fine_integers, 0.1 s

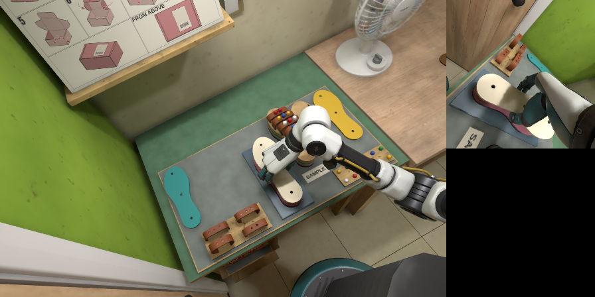R 468 -248 88, 7 -4 -100, 57 82 1, 54, tips 16 11 124, 24 79 126, 7 80 125, -10 43 56, -22 42 51. Base. Camera 332 61 896, 36 -34 -87, -86 -48 -17
46779,-24807,8811,9128,29266,-266,5398,1601,1053,12431,2371,7855,12558,667,8047,12542,-979,4259,5587,-2191,4164,5076,0,0,0

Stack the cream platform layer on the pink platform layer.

46745,-24801,8367,9099,29210,-300,3900,1703,2050,12345,2276,7355,12459,652,7556,12446,-988,4278,5564,-2150,4146,5103,-2,0,2
